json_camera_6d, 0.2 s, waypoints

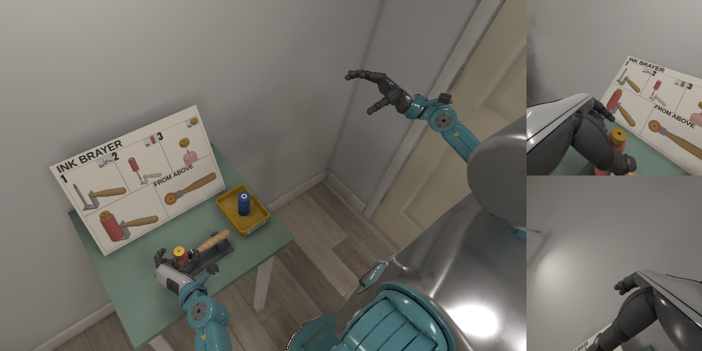R 247 -210 876, -94 21 -28, -31 -87 39, 96, tips 15 -12 123, 21 106 124, 4 106 125. L -220 202 908, 0 -39 92, 100 6 3, 47, tips 15 -4 124, 15 -89 125, 6 -44 74. Base. Camera 976, 6 -60 -80
{"right": {"position": [0.247, -0.210, 0.876], "rotation": [0.157, -0.451, -0.879, -0.310, -0.867, 0.390], "gripper": 0.096, "thumb": [0.015, -0.012, 0.123], "index": [0.021, 0.106, 0.124], "middle": [0.004, 0.106, 0.125]}, "left": {"position": [-0.220, 0.202, 0.908], "rotation": [0.065, -0.920, -0.386, 0.998, 0.058, 0.029], "gripper": 0.047, "thumb": [0.015, -0.004, 0.124], "index": [0.015, -0.089, 0.125], "middle": [0.006, -0.044, 0.074]}, "base": [0.000, 0.000, 0.000]}

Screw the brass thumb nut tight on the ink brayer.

{"right": {"position": [0.247, -0.210, 0.876], "rotation": [0.157, -0.451, -0.879, -0.310, -0.867, 0.390], "gripper": 0.096, "thumb": [0.015, -0.012, 0.123], "index": [0.021, 0.106, 0.124], "middle": [0.004, 0.106, 0.125]}, "left": {"position": [-0.220, 0.205, 0.901], "rotation": [0.065, -0.920, -0.386, 0.998, 0.058, 0.029], "gripper": 0.047, "thumb": [0.015, -0.004, 0.125], "index": [0.015, -0.090, 0.125], "middle": [0.006, -0.043, 0.074]}, "base": [0.000, 0.000, 0.000]}
